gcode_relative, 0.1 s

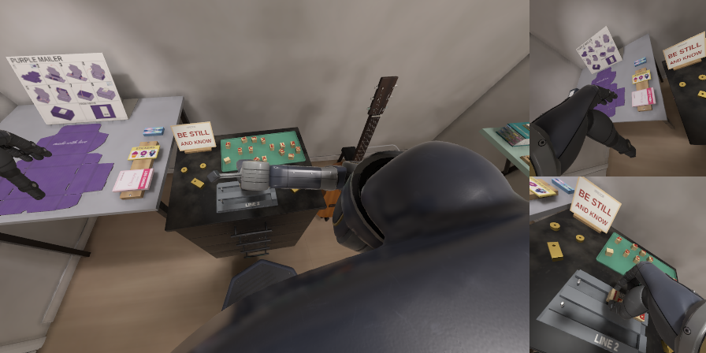R 427 -135 887, 5 14 -99, 93 -38 0, 10, tips 15 28 124, 15 63 126, 7 44 67, -10 42 59, -21 40 54. L 511 264 1141, 0 0 -100, -100 0 0, 96, tips 15 12 123, 21 -106 124, 4 -106 125, -13 -107 122, -28 -104 102. Base. Head -31 57. Camera 94 -35 1447, 47 -28 -84, -51 -86 0

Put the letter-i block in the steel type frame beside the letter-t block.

T1 G91 G1 X0.6 Y-0.6 Z-5.5 A-0.3 B-0.4 C-0.5 S0.0
